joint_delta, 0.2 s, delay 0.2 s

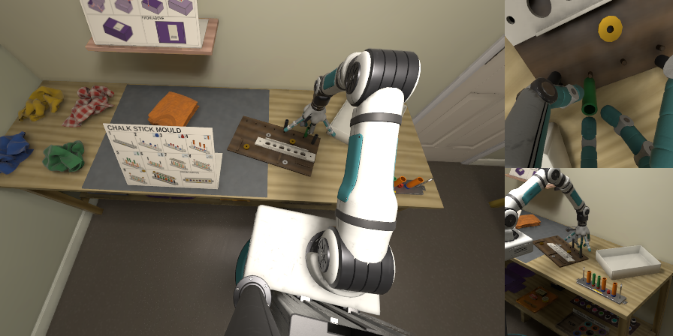R joints -5 53 86 0 41 0, 659 56 83, 0 0 -100, 100 9 0, 29, tips 0 -23 147, 113 -37 129, 13 18 147, -13 18 146, -112 -36 130. Torso joints 770. Base. Head 12 64. Camera 4 200 895, 43 9 -90, 21 -98 0

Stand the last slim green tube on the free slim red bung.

R500516495500488500489t500507500i500500500m497494500r502496500l498500498 E500500
